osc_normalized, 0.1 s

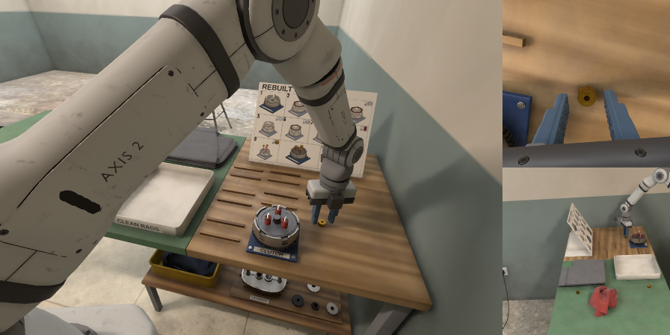R 419 -484 851, 0 0 -100, 1 -100 0, 36. Base. Camera -28 -242 1333, 82 -7 -57, -7 -100 3

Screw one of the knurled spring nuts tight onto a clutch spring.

[-0.003, -0.004, -0.034, 0.000, 0.000, 0.000, 0.34, 0.000, 0.000, 0.000]
